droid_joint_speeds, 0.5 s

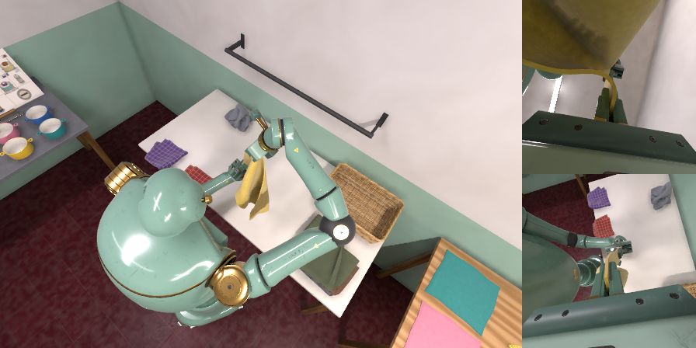R joints 117 29 -74 101 -88 99 -40, 375 -10 585, 1 49 -87, 100 0 1, 4. L joints 18 -5 -17 82 -57 100 -136, 397 33 432, -13 -41 90, 99 -3 13, 3. Torso joints 429. Base. Camera -21 -326 1288, 43 29 -86, 64 -77 6

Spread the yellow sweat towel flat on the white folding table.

[-0.37, 0.32, 0.16, 0.32, 0.04, -0.40, 0.08, 0.95, -0.04, 0.26, 0.03, 0.17, -0.09, -0.19, 0.25, 1.00, 0.000, 0.000, 0.000, 0.000]
